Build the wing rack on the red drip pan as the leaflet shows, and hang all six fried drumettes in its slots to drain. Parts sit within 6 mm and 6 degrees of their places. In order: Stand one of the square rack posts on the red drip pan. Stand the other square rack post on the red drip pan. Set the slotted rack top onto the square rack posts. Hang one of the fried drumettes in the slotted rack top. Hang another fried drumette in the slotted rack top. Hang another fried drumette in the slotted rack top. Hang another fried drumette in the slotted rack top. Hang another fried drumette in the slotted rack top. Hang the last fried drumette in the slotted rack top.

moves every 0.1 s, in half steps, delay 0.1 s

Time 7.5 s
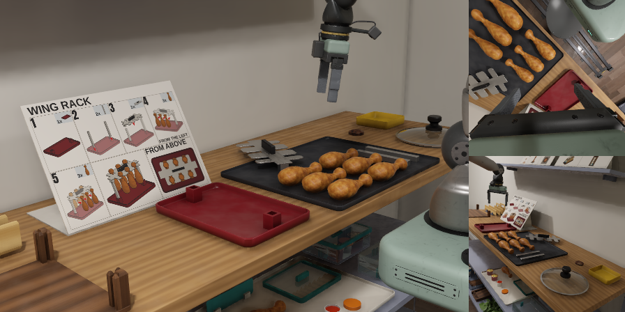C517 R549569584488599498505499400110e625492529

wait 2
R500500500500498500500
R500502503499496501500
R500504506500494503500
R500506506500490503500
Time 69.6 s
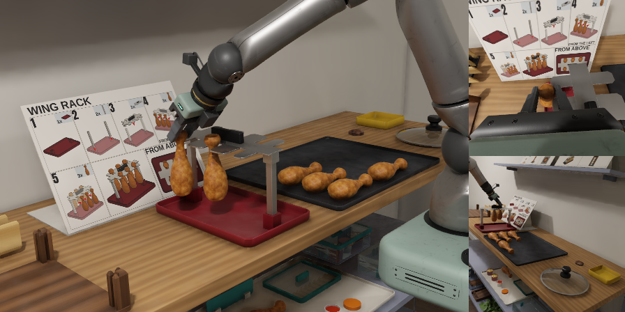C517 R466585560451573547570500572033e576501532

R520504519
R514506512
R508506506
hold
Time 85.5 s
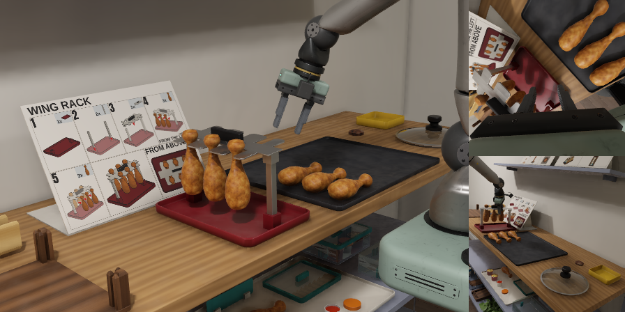C517 R527588583466594497594534505043e612492538

R534522555470520500500
R534522555470520500500
R534524555470520500500
R533524557469520499500
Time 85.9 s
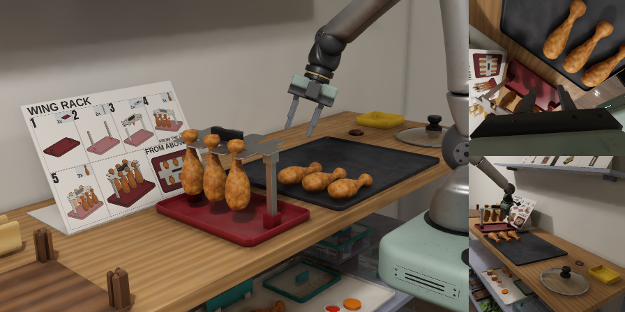C517 R534593596464591480593533482043e603493546

R533522557469520499500
R533522557470520500500e453526562
R536524557470522500500e456530565
R533524557470520500500
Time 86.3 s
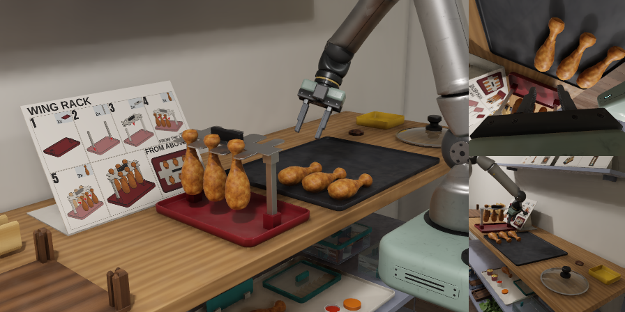C517 R542598609460585465588526461043e593498559

R533522557470520500500
R533520557470520500500
R531520555472520502500
R527520551473518500500
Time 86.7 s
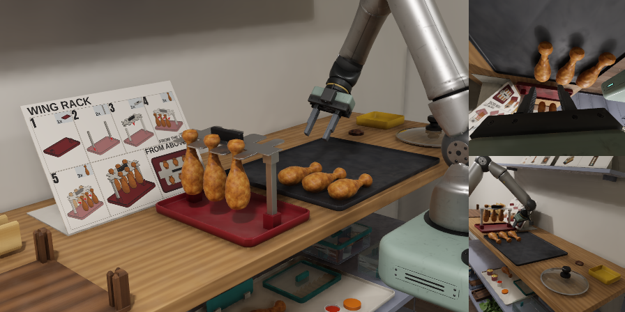C517 R549603622454575453581514443043e586506576

R522520542477516499500
R513524526483512499500
R502530511487508501500
R494530500493506501500
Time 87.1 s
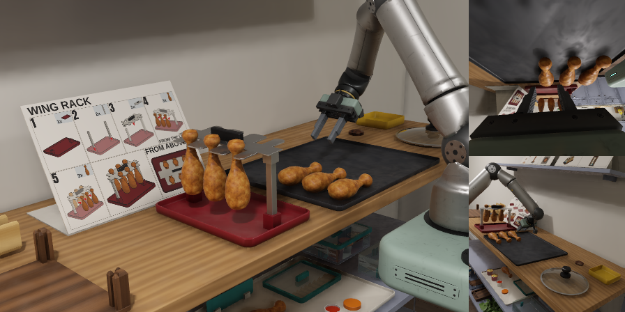C517 R554609631448566446573502432043e583517591

R495524494497504500500
R496512496
R496506498
R499502499
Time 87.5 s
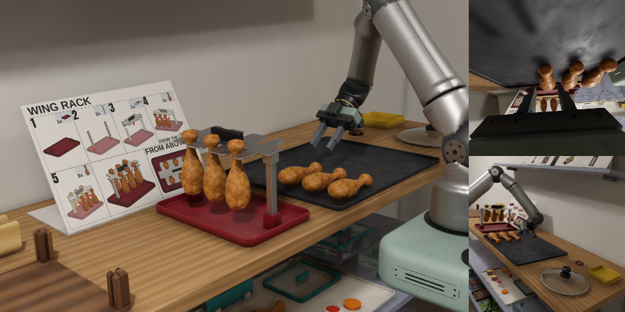C517 R553613631446564446571500430043e583518592

hold
hold
R496518496500500500515
R493538493
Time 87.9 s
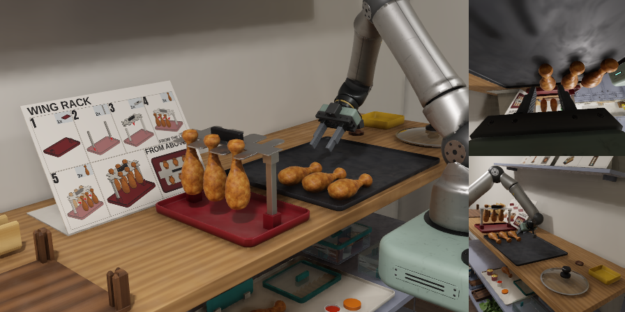C517 R552614630446564446571500430043e583518592

R490546492
R492544491
R491538490
R489530491
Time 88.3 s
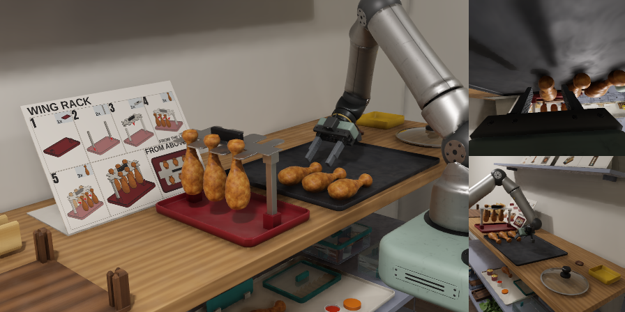C517 R550624628446564445571500430058e580522595

R491522490
R493514493
R496506496
hold
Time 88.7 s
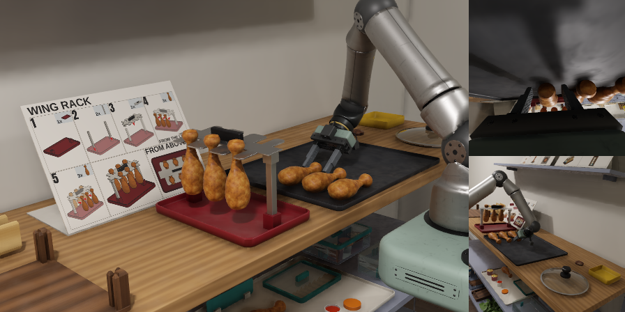C517 R549628626446564445571500430058e579524596

R500500500
hold
R500500500500500500460
R500500500500498500460
R500500500500498500460
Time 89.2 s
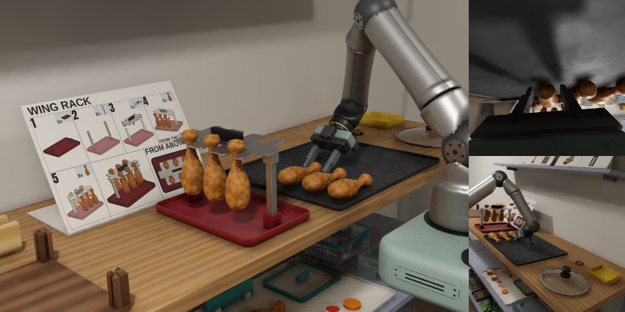C517 R549628626446564445572500430035e578524596

R500500500500500500490
R500500500500500500490
R500500500500500500490
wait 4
R494476497507496499500e494482478
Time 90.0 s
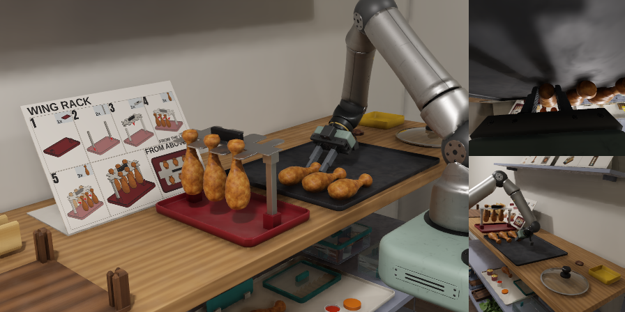C517 R549628626446564445572500430033e579524596

R489450491513492499500
R485428484518488499500
R485420484521484502500
R482420481524482503500
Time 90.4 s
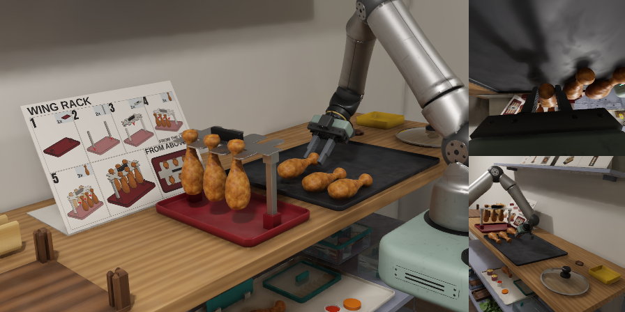C517 R547618624450570449575506435033e579516587

R481428479527480500500
R481448476530480500500
R483468475530480500500
R483478475528478501500
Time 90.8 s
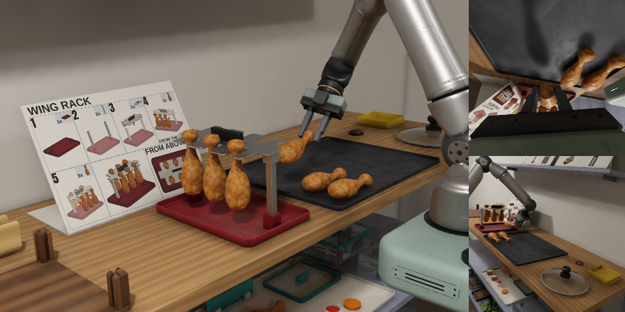C517 R542603619457581460585521452033e586503568

R481482474528478501500
R483484475528480501500
R483482475528480501500
R483482475530480500500
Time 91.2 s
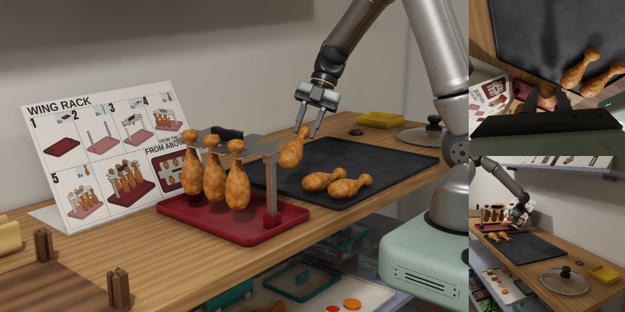C517 R539599614462588471591529470033e590499560

R481482476530480500500
R481482476530480500500
R480482475530480500500
R481482474528480501500
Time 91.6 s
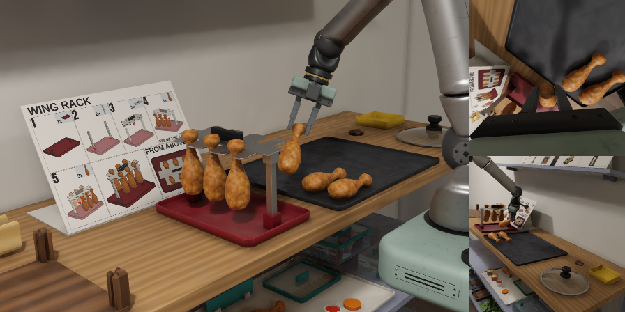C517 R534595608466593489594534495033e599494548

R483482475528478501500
R481480476530478500500
R480480475530480500500
R480480475530480500500
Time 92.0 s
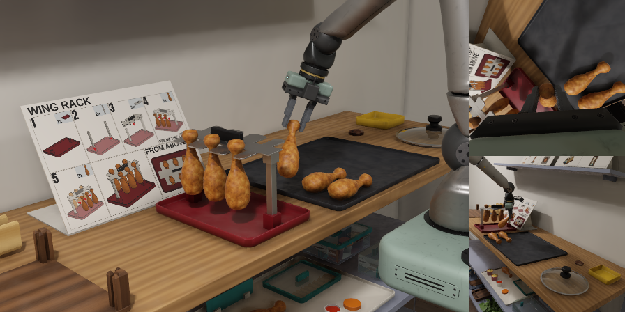C517 R531592603466594504593533516033e605493543

R480478475530480500500
R480480475528480501500
R480480475528480501500
R480480475530480500500
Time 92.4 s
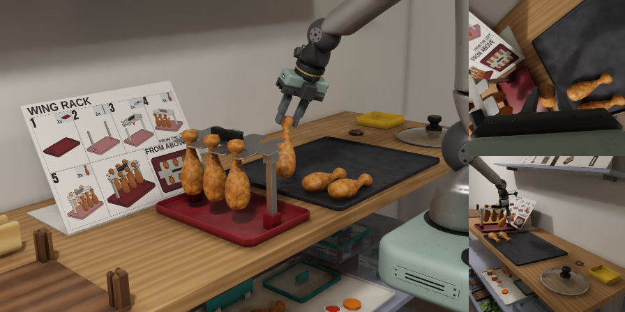C517 R526587598463591520589527537033e613492539

R479478474530480500500
R479480474530480500500
R477480475530480500500
R474488472527482500500
